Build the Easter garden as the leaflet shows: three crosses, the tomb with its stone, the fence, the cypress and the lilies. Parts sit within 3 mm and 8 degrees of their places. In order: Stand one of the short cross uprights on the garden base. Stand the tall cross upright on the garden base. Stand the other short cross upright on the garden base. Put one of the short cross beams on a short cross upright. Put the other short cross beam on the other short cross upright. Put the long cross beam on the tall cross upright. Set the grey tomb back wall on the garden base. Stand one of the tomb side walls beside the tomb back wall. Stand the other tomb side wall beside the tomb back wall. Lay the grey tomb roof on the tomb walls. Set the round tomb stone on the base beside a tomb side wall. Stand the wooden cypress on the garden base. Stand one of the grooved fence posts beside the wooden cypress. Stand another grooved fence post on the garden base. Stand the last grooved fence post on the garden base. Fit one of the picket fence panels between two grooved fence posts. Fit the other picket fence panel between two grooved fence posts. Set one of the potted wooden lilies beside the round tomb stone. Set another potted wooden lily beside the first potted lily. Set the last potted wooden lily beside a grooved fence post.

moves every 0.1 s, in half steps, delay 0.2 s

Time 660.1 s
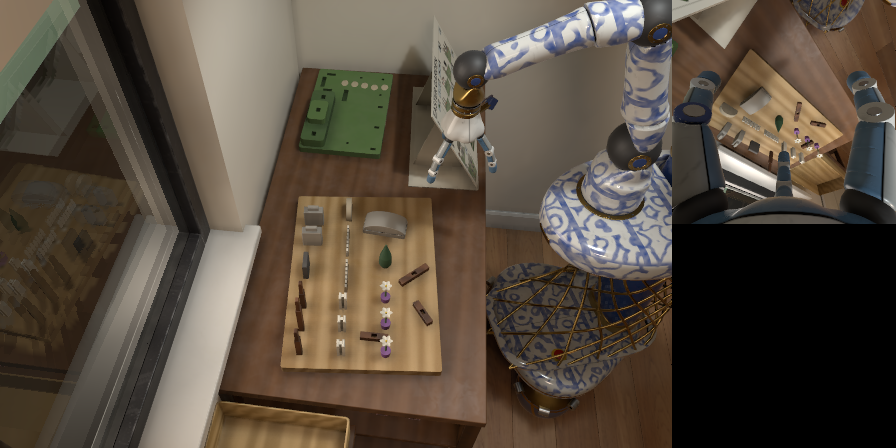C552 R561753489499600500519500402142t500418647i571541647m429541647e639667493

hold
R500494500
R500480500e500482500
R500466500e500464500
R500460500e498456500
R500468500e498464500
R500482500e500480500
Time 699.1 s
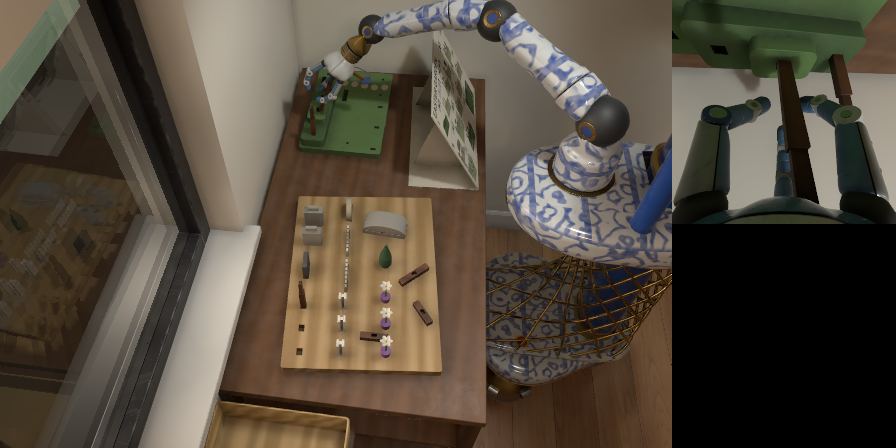C552 R478788593437577498459464416036t500474647i523513647m477513646e590715565

hold
R500500500
R502502499499502498500
R503502501498502494500
R503504501496502491500
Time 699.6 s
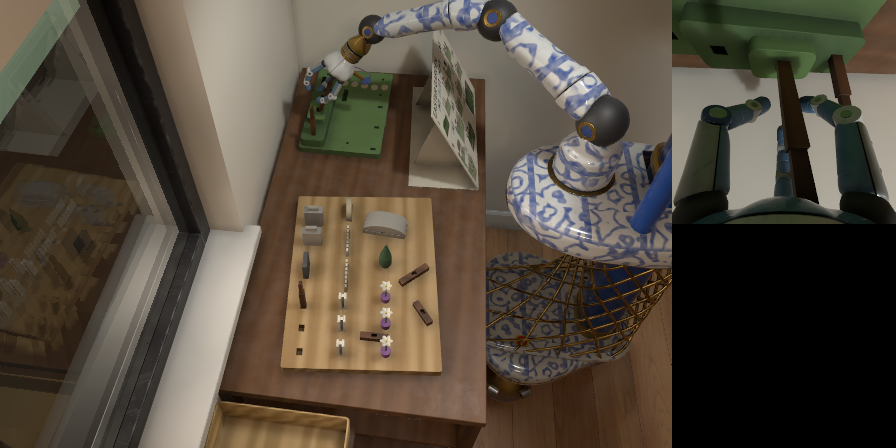C552 R478788592437578498459464416036t500474647i523513647m477513646e590715565

R504506500496504491500
R506506498496506491500
R506504498493504490500
R504504498494504492500
R503504501497504493500
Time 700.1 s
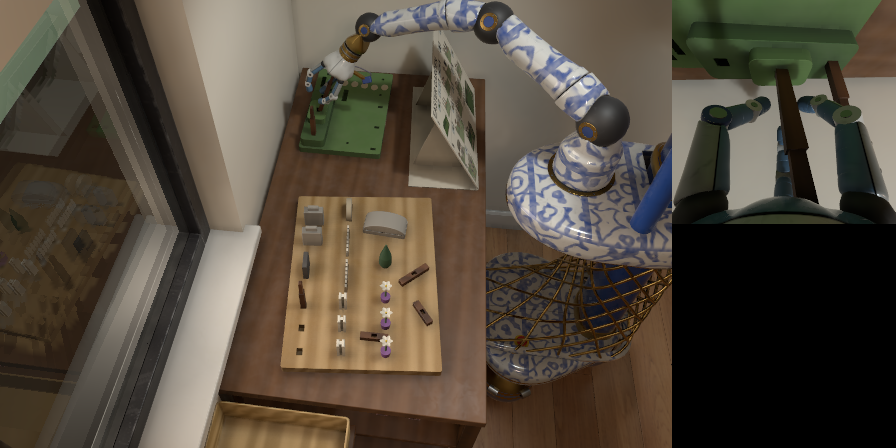C552 R479789592443582497453465419036t500474647i523513647m477513646e588716563

R502502499
R500502500499500498500
hold
hold
hold
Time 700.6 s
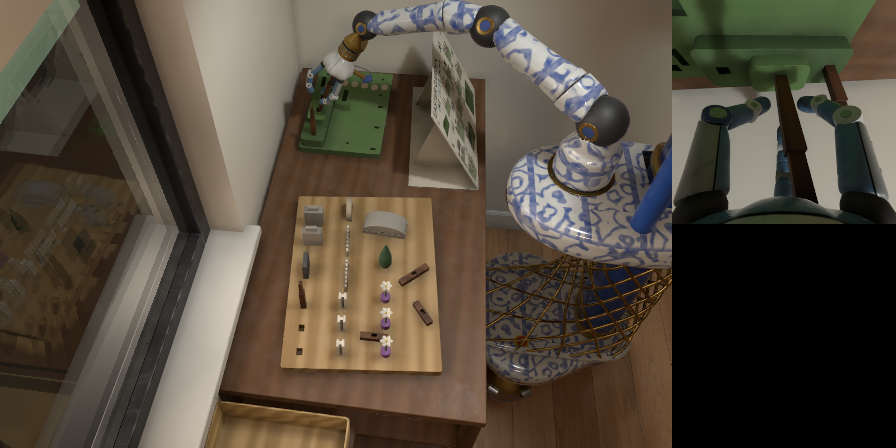C552 R480790592447585496450465421036t500474647i523513647m477513646e586717562

hold
R500502500499500498500
R502504499499500494500
R504504498499500492500
R504504498499500492500
R504504498499500492500
R504504498499500492500
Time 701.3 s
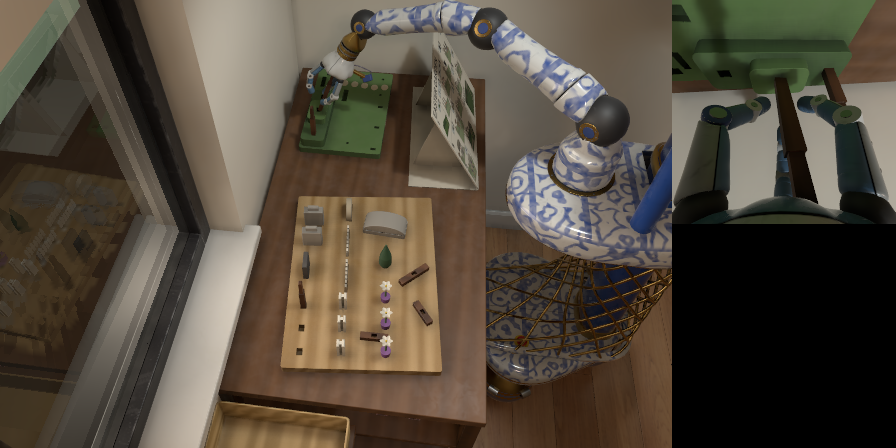C552 R481790592450586495449466421036t500474647i523513647m477513646e584718561

R504504498497500493500
hold
R500502500499500498500
hold
hold
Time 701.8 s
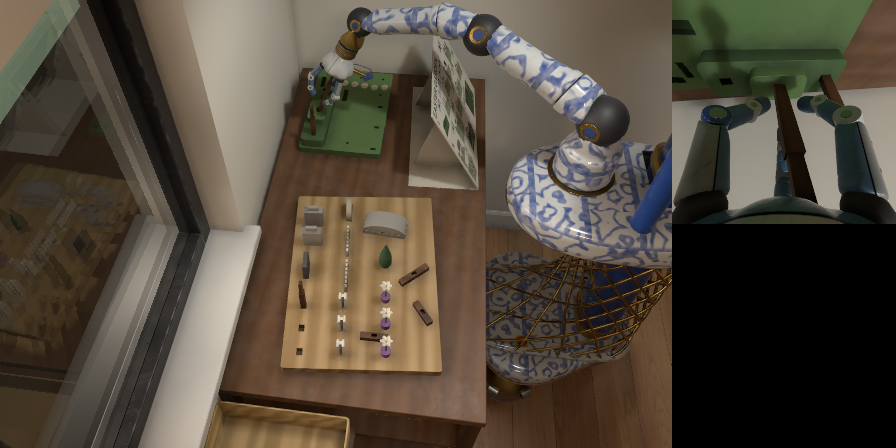C552 R482791591455589494447468421036t500474647i523513647m477513646e582721559

R500502500t500511500i493496500m505498500
hold
Rt500510500i492496500m504498500
Rt500505500i493496499
Rt500505499i493496499
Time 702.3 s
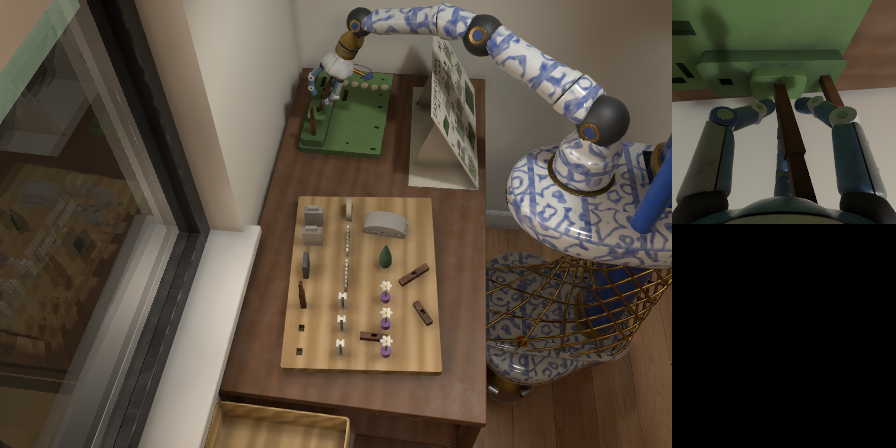C552 R482791591456589494447468421026t500482647i518510647m480512647e582721559

Rt500507498i491494497
Rt500508497i490493497
Rt500508497i490491495
Rt500508496i489488493
Ri490486492
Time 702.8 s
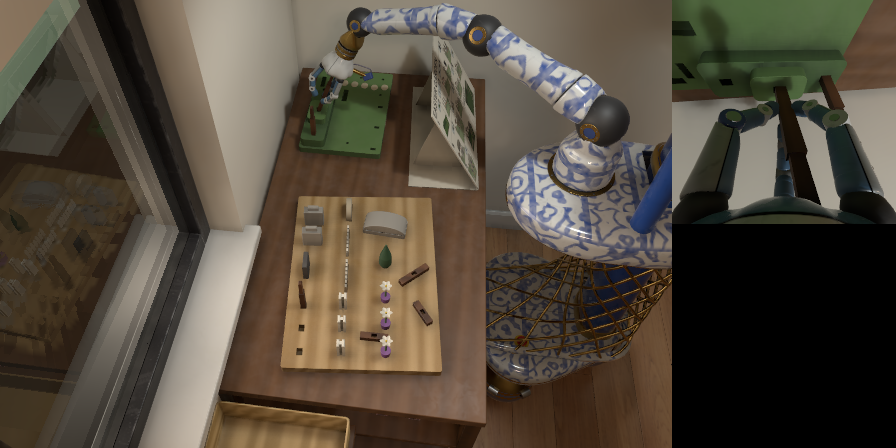C552 R482791591456590494447468421019t500486647i514510648m482511646e582721559

hold
hold
R500494500
R500488500
R500484500
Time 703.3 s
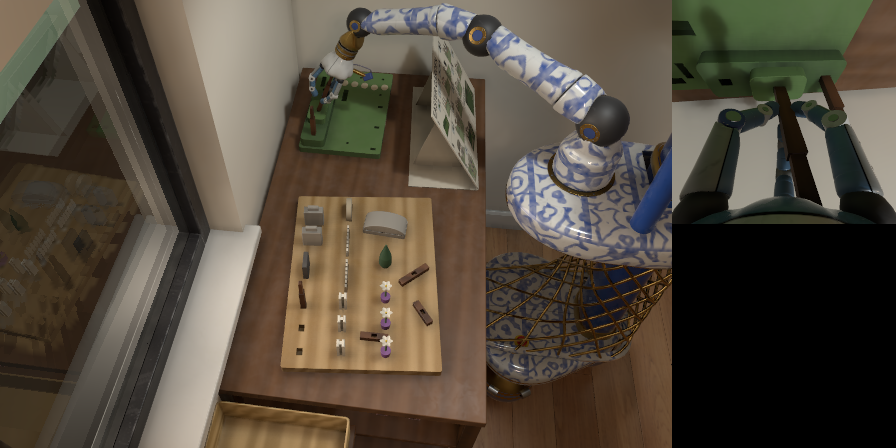C552 R482791591456589494447468421018t500486647i513510648m482511646e582721559

R500486500
hold
hold
hold
R500498500
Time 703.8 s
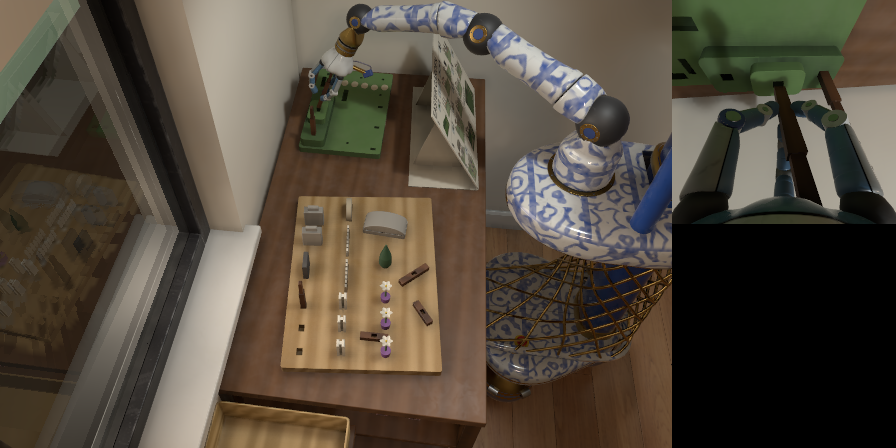C552 R482788591456589494447468421018t500486647i513509648m482511646e582720559

R499498498 B500499500
R498498496 B500498500
R499500494 B500496500
R498500490 B500495500
R499500487 B500494500
R498500486 B500493500
R498498486 B500492500
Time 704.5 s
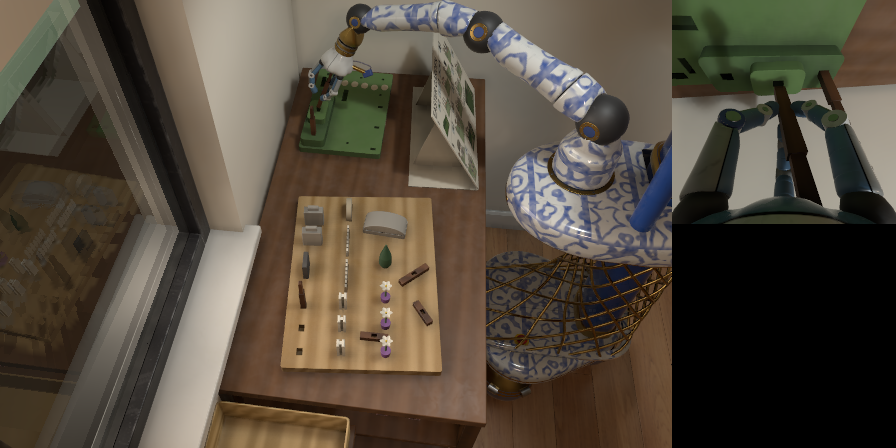C552 R482788591456589494447468421018t500486647i513509648m482511646e582719560

R497500484 B499491500
R498500479 B499490500
R497498477 B500489500
R496498476 B500488500
R495500474 B500487500
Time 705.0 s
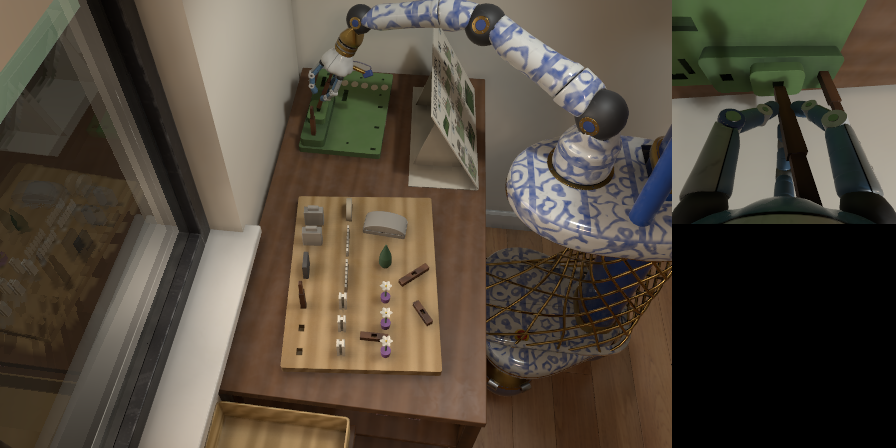C552 R482788591456589494447468421018t500486647i513509648m482511646e583716564

R497498473 B500486500
R495500472 B500486500
R494502470 B499485500
R495498467 B499485500
R496498469 B500484500
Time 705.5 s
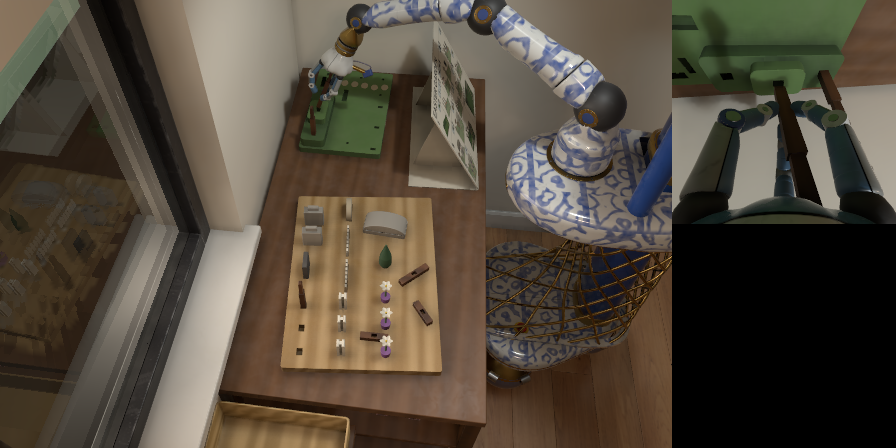C552 R482788591456589494447468421018t500486647i513509648m482511646e584712568

R495500467 B500483500
R494500466 B500483500
R497498467 B499483500
R494500466 B499483500
R494500466 B500482500
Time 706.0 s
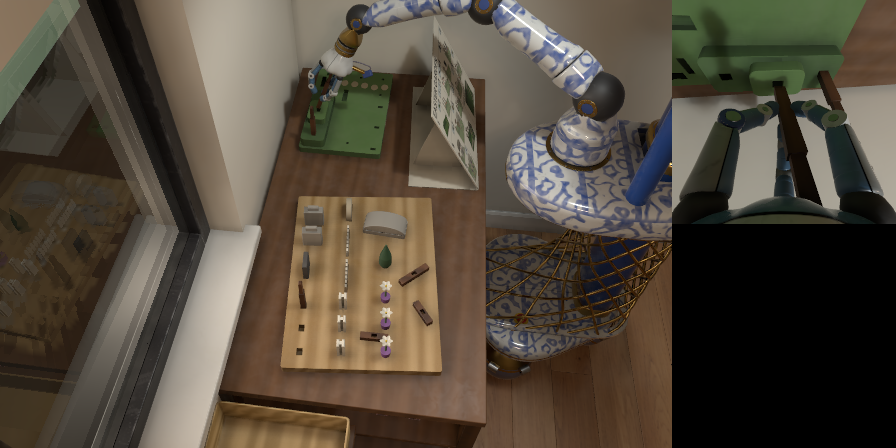C552 R482788591456589494447468421018t500486647i513509648m482511646e585709574

R494498466 B500482500
R494500466 B500482500
R494498466 B499483500
R494500466 B499483500
R495500467 B500483500
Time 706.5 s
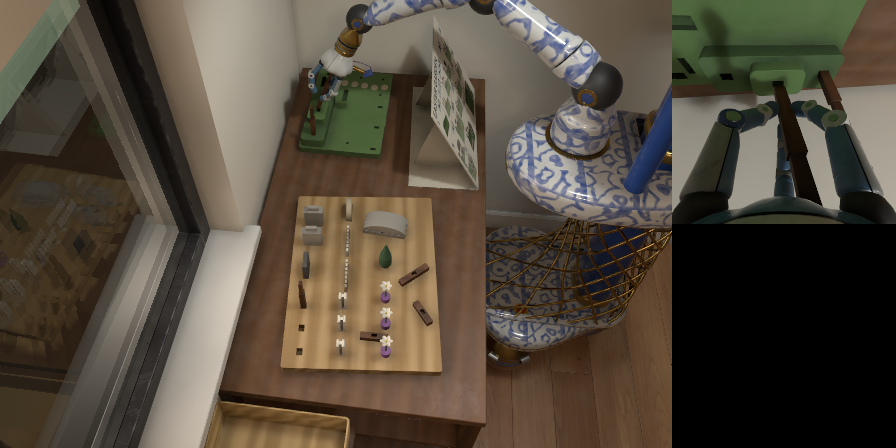C552 R482788591456589494447468421018t500486647i513509648m482511646e585706579

R495498467 B500483500
R495500467 B500484500
R496498469 B500485500
R494500470 B500485500
R495500472 B499486500
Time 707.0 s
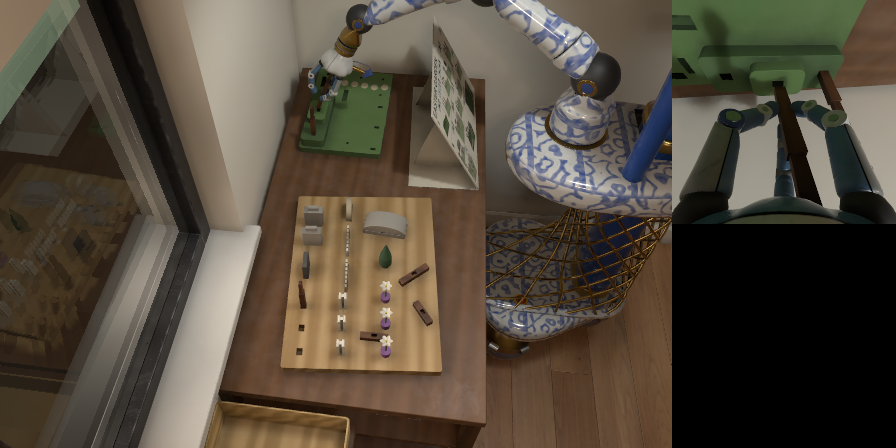C552 R482788591456589494447468421018t500486647i513509648m482511646e585703584

R496498476 B499487500
R495498474 B500487500
R496500476 B500488500
R496500480 B500489500
R498498479 B500490500
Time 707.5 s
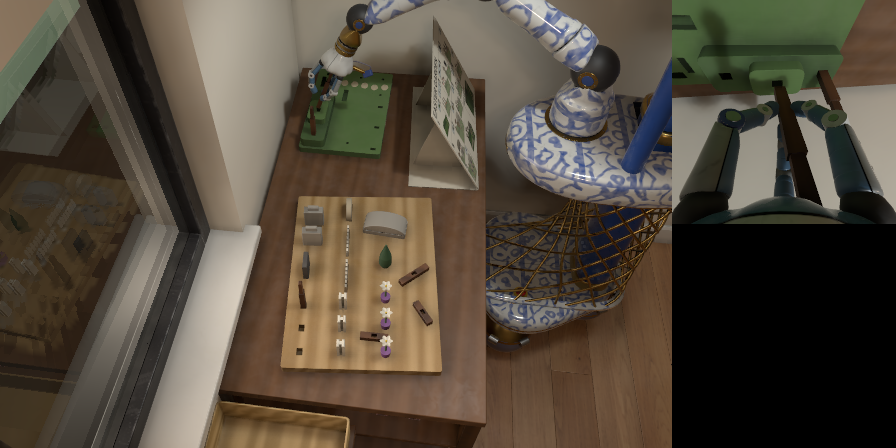C552 R482788591456589494447468421018t500486647i513509648m482511646e585702587

R497500482 B500491500
R498502486 B499492500
R499500487 B499493500
R500498489 B500495500
R499498492 B500496500
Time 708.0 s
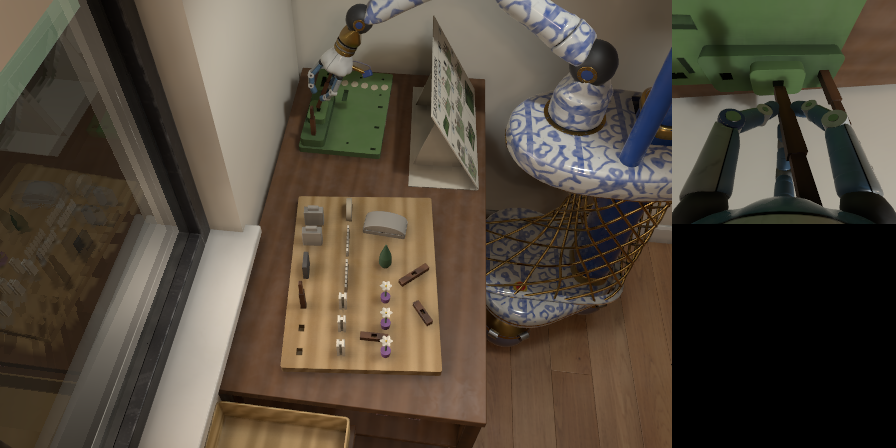C552 R482788591456589494447468421018t500486647i513509648m482511646e585701590

R497500493502500499500 B500497500
hold
R499500498 B500499500
hold
hold
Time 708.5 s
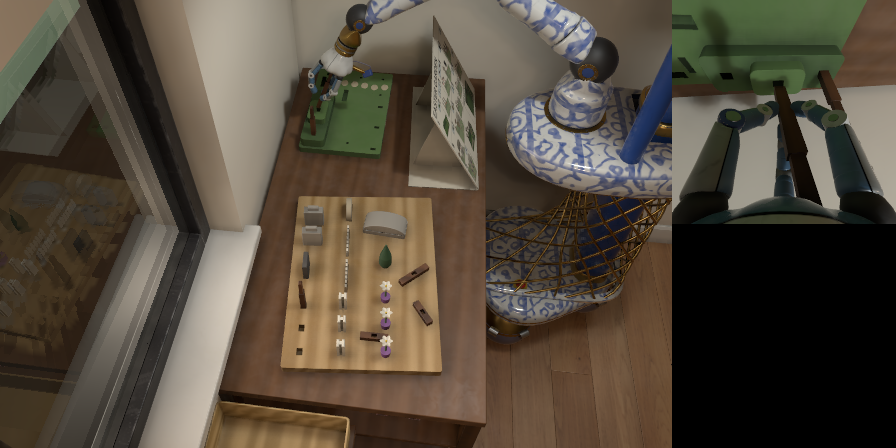C552 R482788591456590494447469421018t500486647i513509648m482511646e585701590

hold
hold
R498500501498498496500
R496500502499496492500
R494502502498496490500
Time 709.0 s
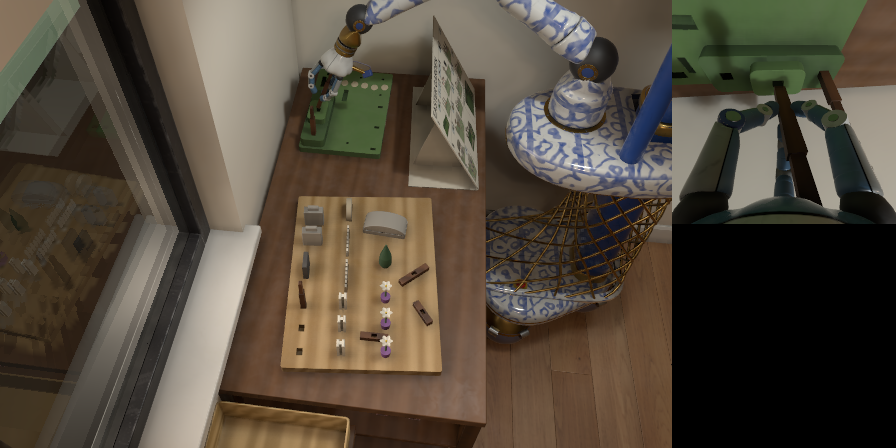C552 R482788591456590494447469421018t500486647i513509648m482511646e585701590

R494500501499494492500
R494500501499494492500
R492500501498494490500
R493502503498496490500
R494502502498496490500
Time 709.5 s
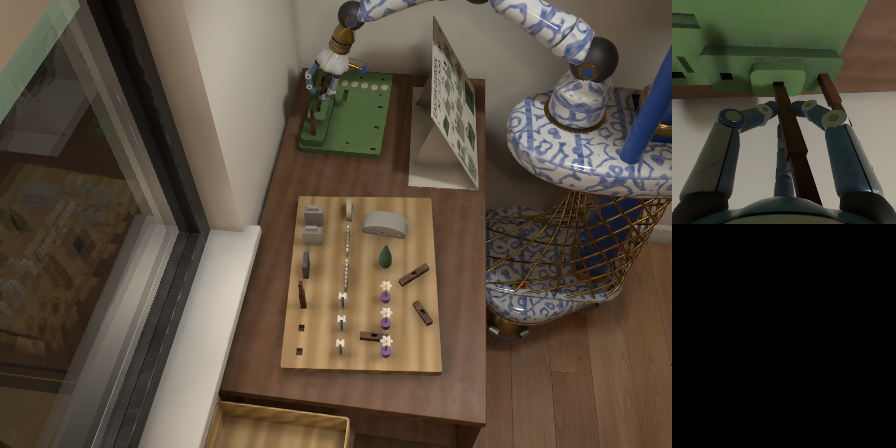C552 R481789591463593491448472419018t500486647i513509648m482511646e582707590

R496500502499496492500
R496500502498496494500
R498502501498498496500
hold
R500500500
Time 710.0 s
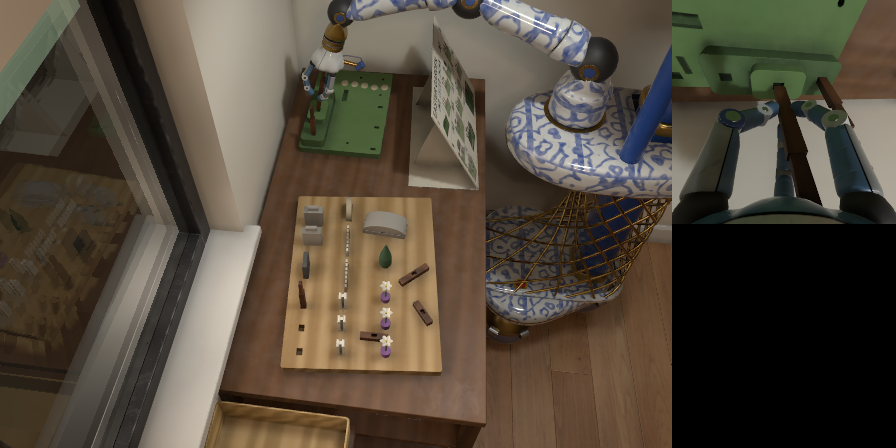C552 R479789592471595488449474418018t500486647i513509648m482511646e577716588

hold
hold
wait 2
R498502501499500498500
R496506502498500496500
R496508500
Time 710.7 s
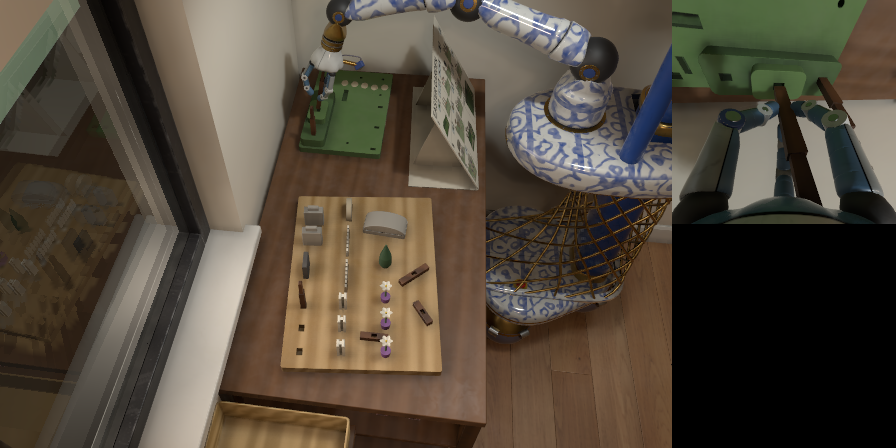C552 R479789592472595488449475418018t500486647i513509648m482511646e577717588

R497508499
R498508501
R498508501
R500508500
R500508500
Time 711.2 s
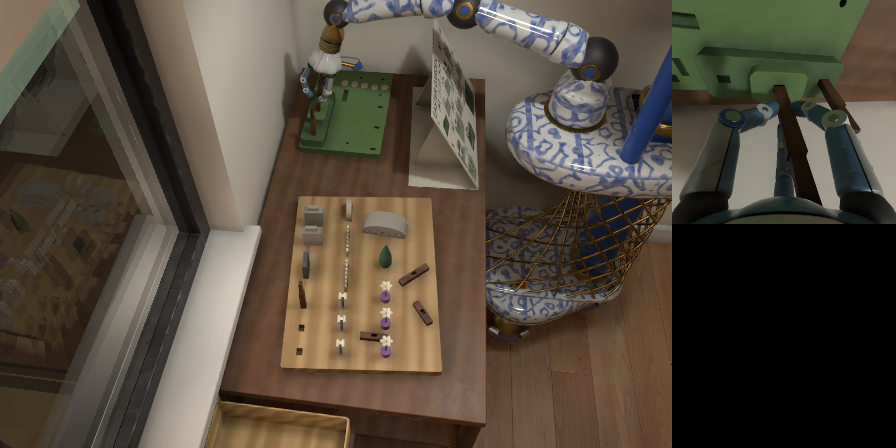C552 R478791592474596487449475418018t500486647i513509648m482511646e575721587

hold
hold
R500500500
hold
hold
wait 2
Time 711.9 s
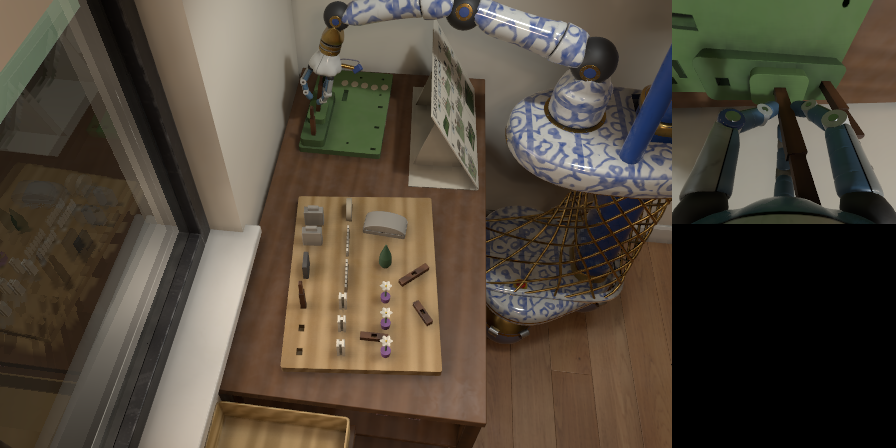C552 R478793592474596487449475418018t500486647i513509648m482511646e575722587

R496500502499500503500
R496500502500502504500
R496500502498504505500
R496500502498504505500
R494502501498502505500
R496504500
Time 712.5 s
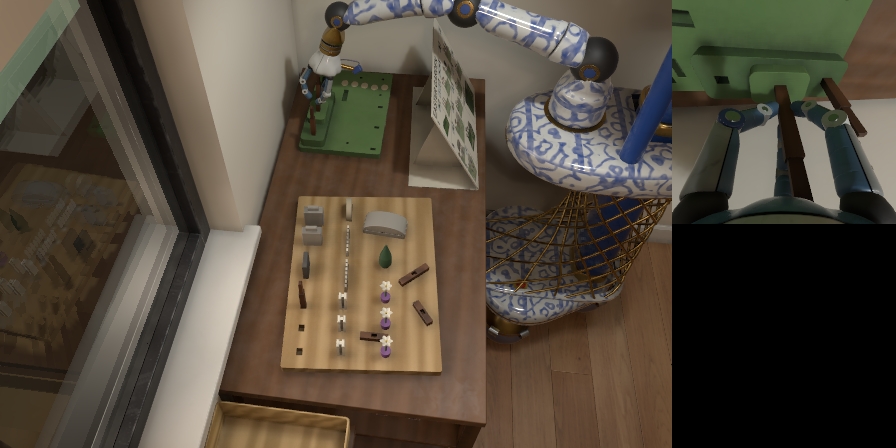C552 R478793592471595487448473419018t500485647i513509648m482511646e575721588

R498508501
R500510500
R500510500
R500508500
R500508500
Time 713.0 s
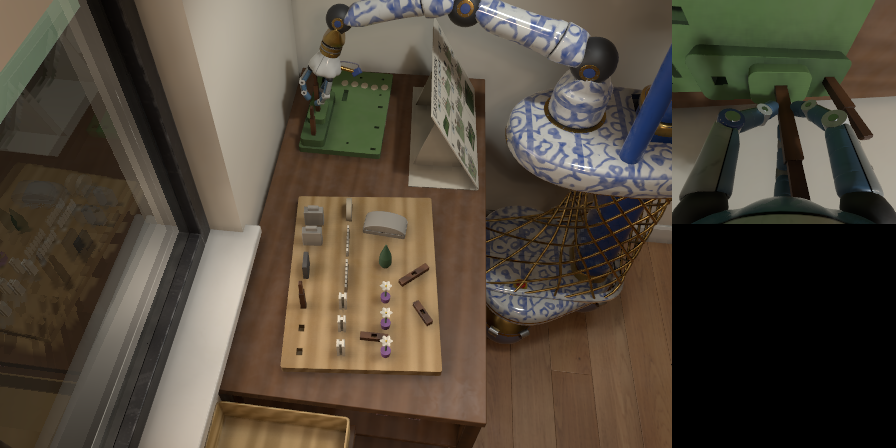C552 R477795593469594487448471419018t500485647i513509648m482511646e576721589

hold
hold
R499504498
hold
R500504500
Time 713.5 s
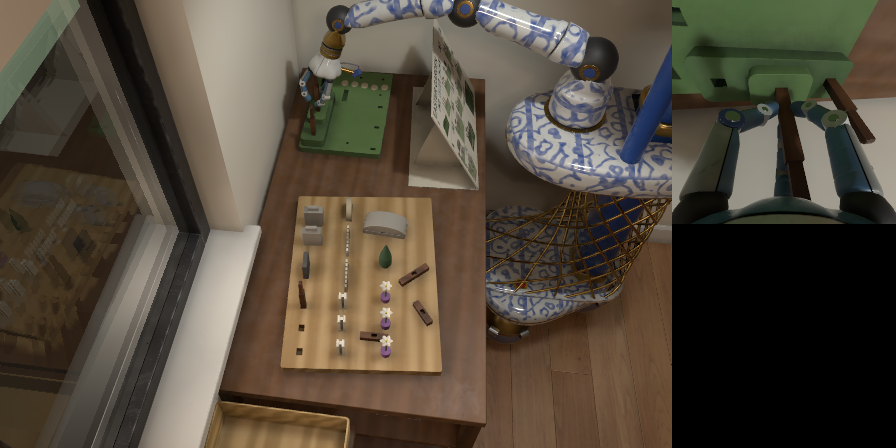C552 R477796593469594487448471419018t500486647i513509648m482511646e576721589

Rt500502499i498496498
Ri497494497
Rt500501499i498496498
Rt500501500i499499500
Rt500499500i500500501m499501500
Rt500499500i501500500m498501500
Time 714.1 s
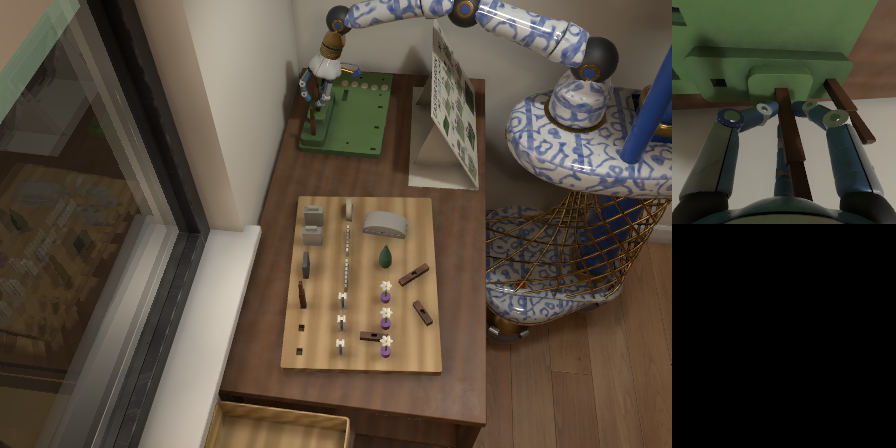C552 R477796592469594487448471419019t500485647i513510647m482511646e576721589

Rt500498500i502500500m497502500
Rt500497500i502501499m497502500
Rt500492499i507503499m495503500
Rt500494499i506502499m497501500
Ri504500499m499500500
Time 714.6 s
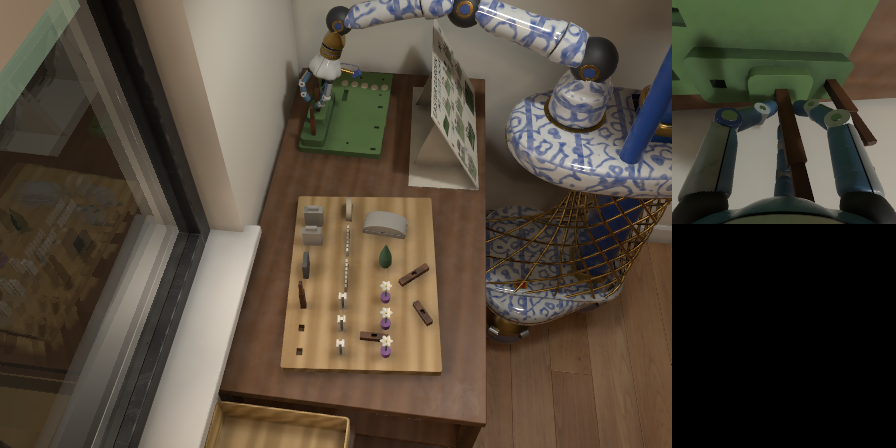C552 R477796592469594486448471419025t500482647i515511648m479512646e576722589

Rm502499500
Rm503498500
R500492500
R499480498
R499462498
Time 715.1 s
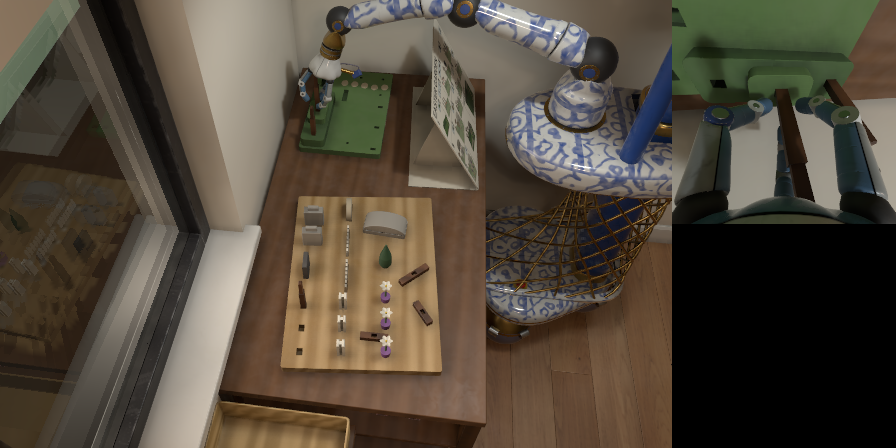C552 R477796592469594486448471419032t500476646i520512646m478513646e576722589

R499442498
R500418500
R502402499
R501402497
R501414497
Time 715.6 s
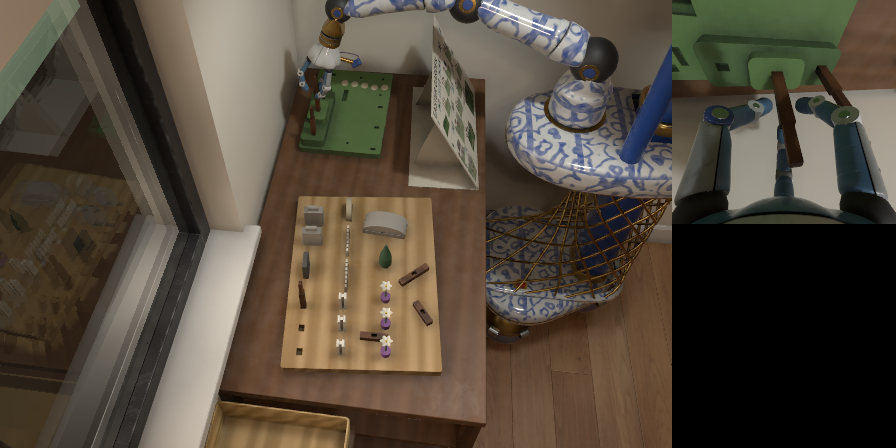C552 R477784592469594487448471419031t500476646i521512646m480512646e576717587

R500436489498504501500
R501462471496512502500
R501484452494522502500
R499496437493530503500
R499504426490534502500
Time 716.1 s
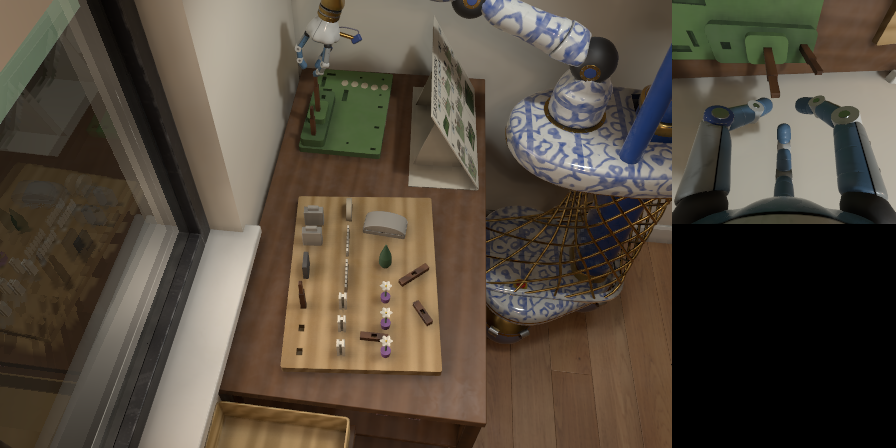C552 R477764589468594487445470422031t500476646i521512646m480512646e577710584

R499508422488536503500
R498510420489536505500
R499512422487536506500
R499512422487536506500
R499512422486536504500
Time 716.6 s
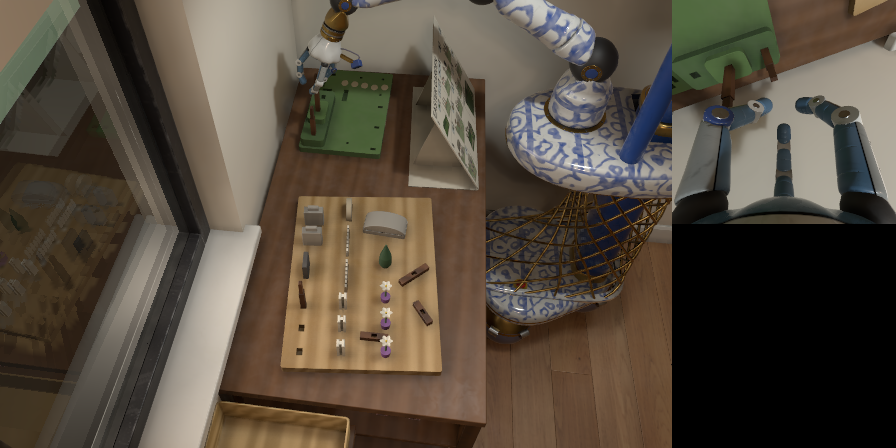C552 R476765570461592489426462445031t500476646i521512646m480512646e582698577

R500510419486534504500
R498510420487534506500
R499512422485534506500
R499512422485534506500
R499510422485534506500
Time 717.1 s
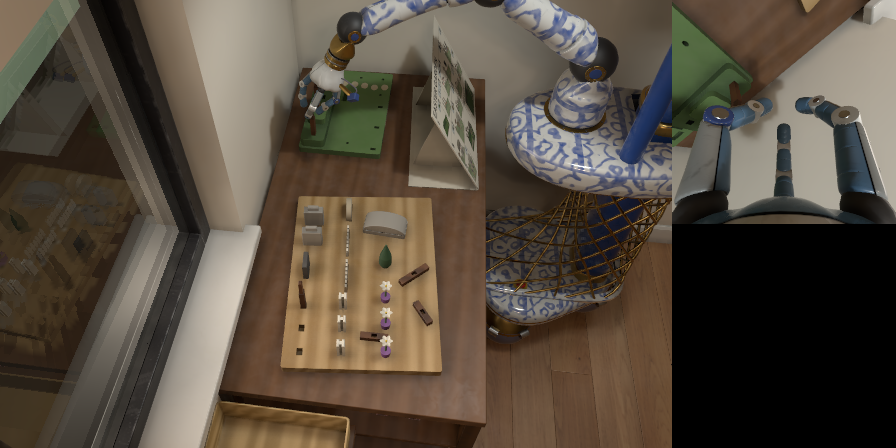C552 R476769549454589492415454476031t500476646i521512646m480512646e583692564

R500510419483534507500
R500512419483534507500
R499512422483534507500
R498510420483534507500
R499510422482532508500
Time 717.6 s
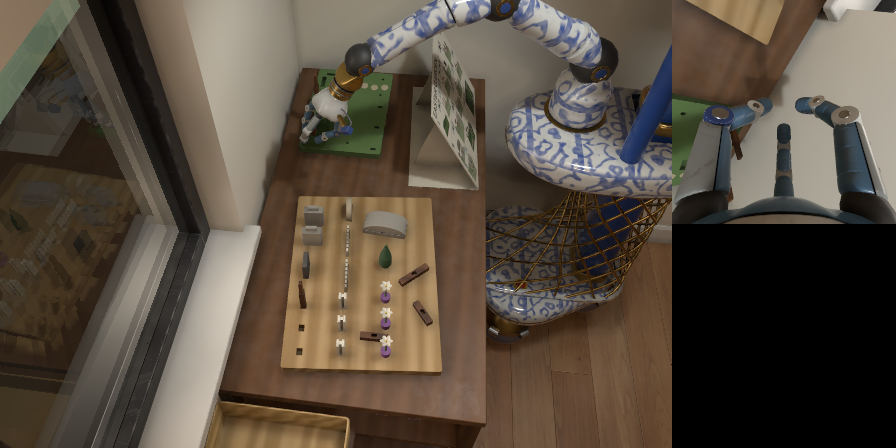C552 R476772528447585494415448511031t500476646i521512646m480512646e584691549

R499510422482532508500
R499512422482532508500
R500510419482532508500
R500510419480532509500
R499510422480532509500
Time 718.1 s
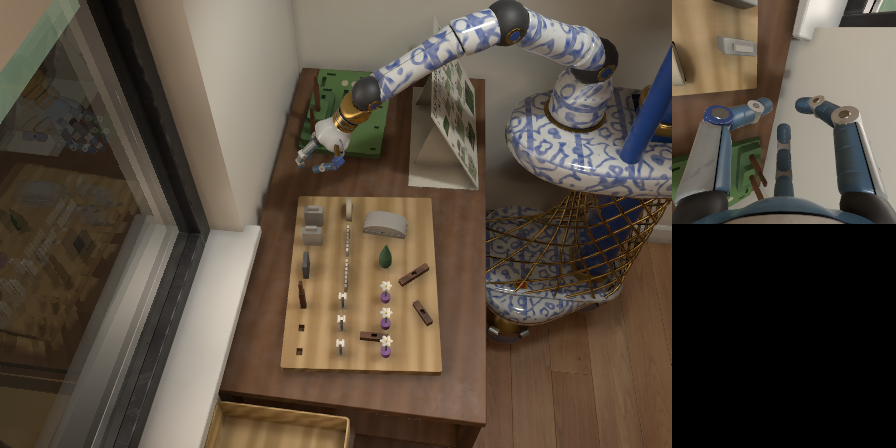C552 R476775508441581497426448544031t500476646i521512646m480512646e586695531

R499512422480530509500
R499512422478530509500
R501512421478530509500
R500510424480530509500
R500508428481526510500
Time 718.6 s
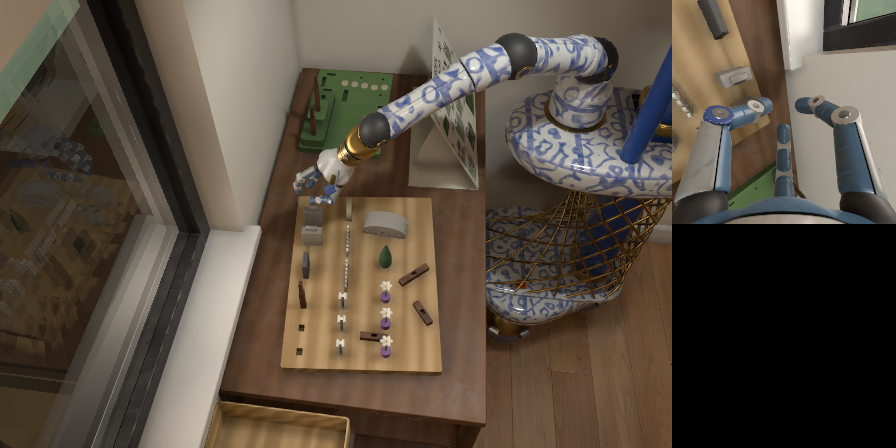C552 R475777487435576499446455572031t500476646i521512646m480512646e589705515

R500508444484520509500
R499506461490514507500
R498502479493508503500
R501500491
hold
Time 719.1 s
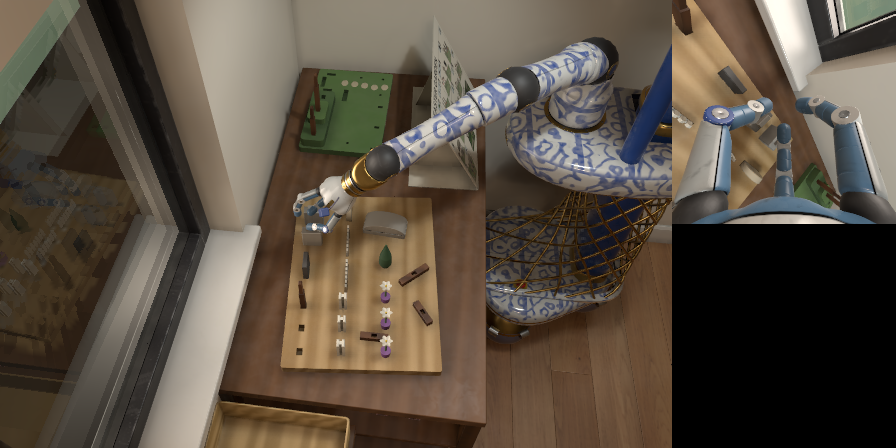C552 R476780470431572502466465587031t500476646i521512646m480512646e590718505

hold
hold
B500502500
B500508500
B499518500
B499527500
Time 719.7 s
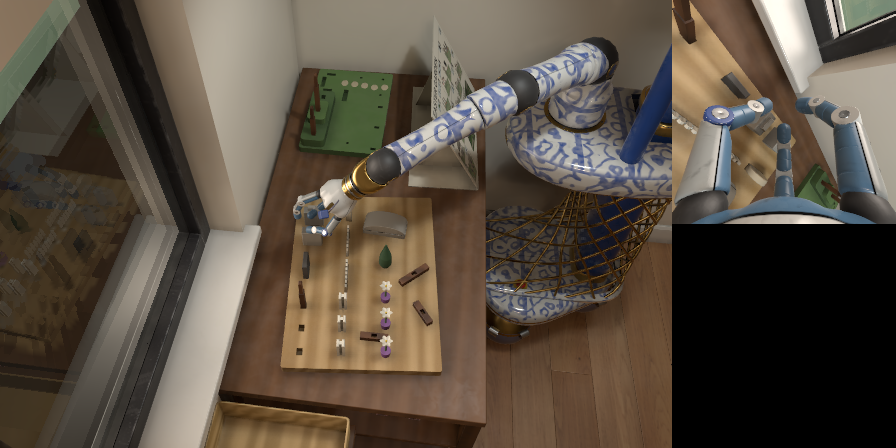C552 R476780469431572502467466588031t500476646i521512646m480512646e590719504

B499533500
B499538500
B498541500
B498542500
B498540500
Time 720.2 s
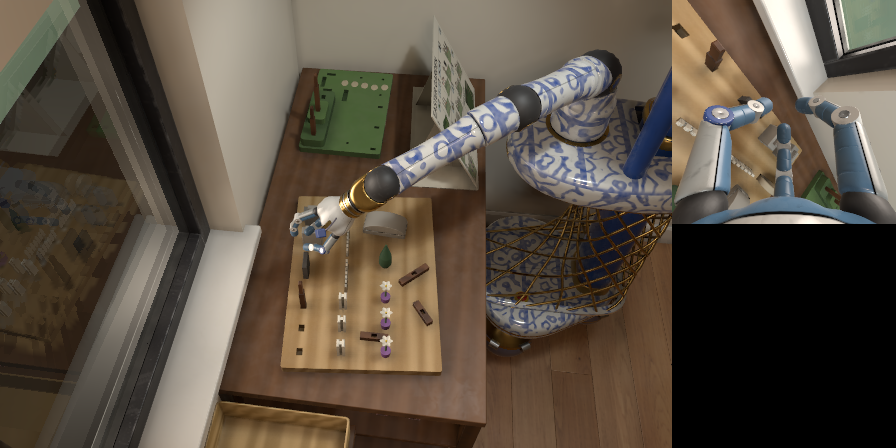C552 R474780455431572502467466588031t500476646i521512646m480512646e588718490

B499535500
B499528501
B499521501
B499511500
hold
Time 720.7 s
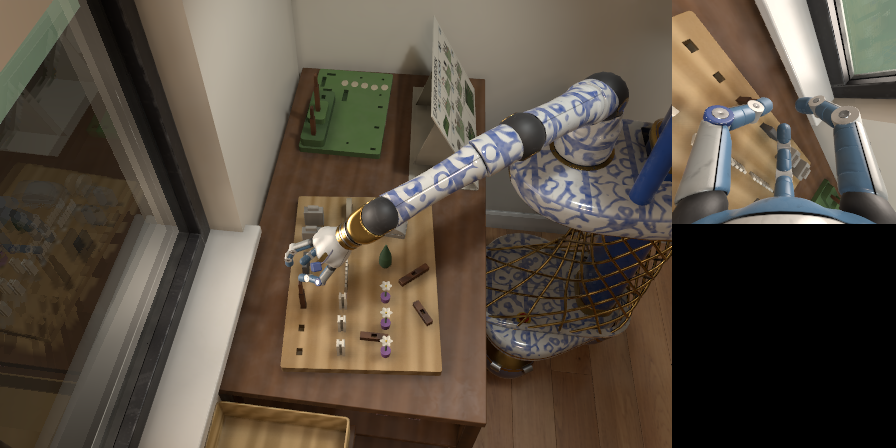C552 R472780435431572502467466588031t500476646i521512646m480512646e587719471

hold
hold
hold
hold
hold
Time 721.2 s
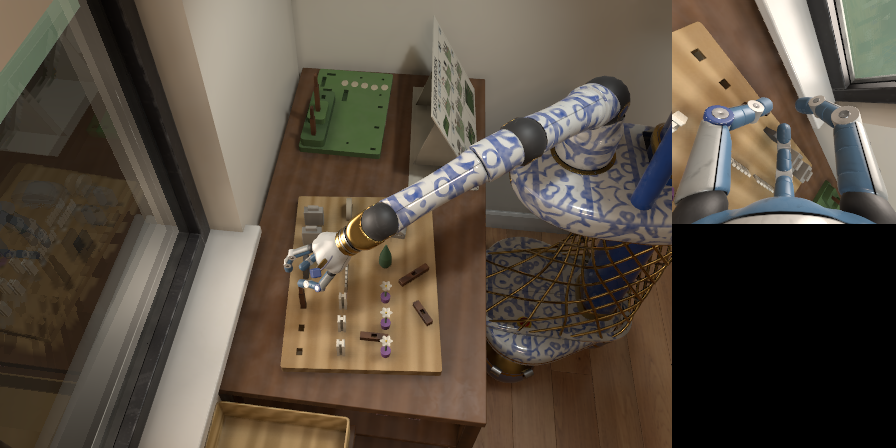C552 R472780432431572502467466588031t500476646i521512646m480512646e586719468

R500506500
R498512501
R498514501
R499510503
R501504502
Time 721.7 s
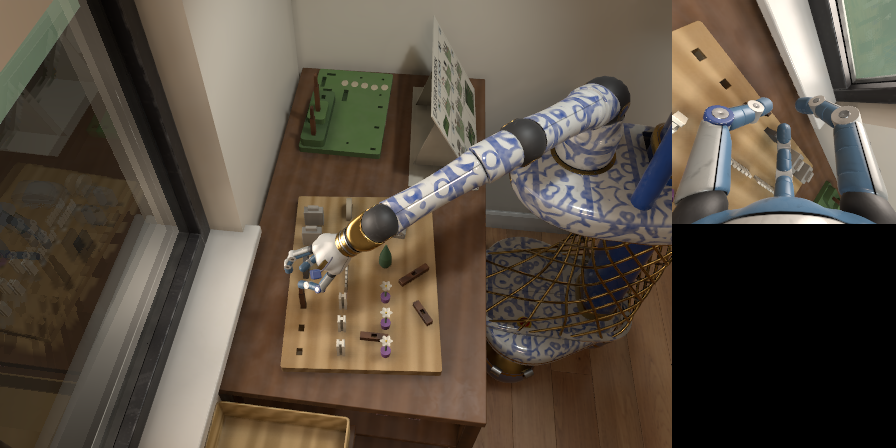C552 R472781432431572502467466588031t500476646i521512646m480512646e586719468

hold
hold
R500500500
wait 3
R496514502
R494532502501500497500
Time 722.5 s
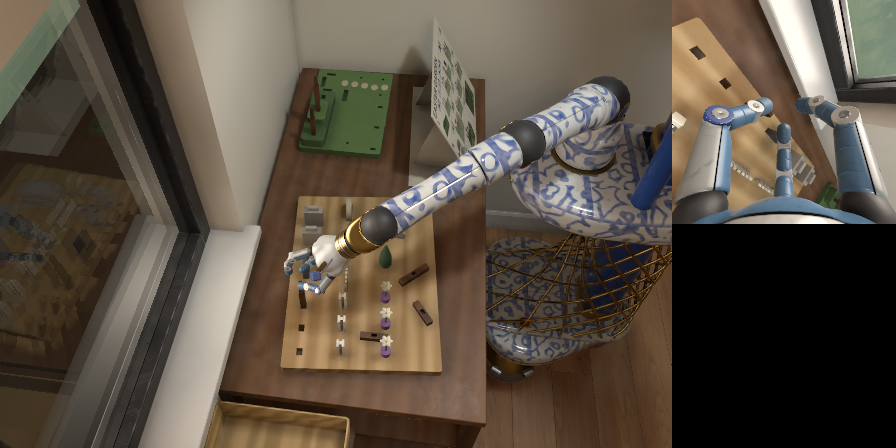C552 R472783433431572502467466588031t500476646i521512646m480512646e586720468

R494552502
R498560501
R501564502
R500560500
R500546500
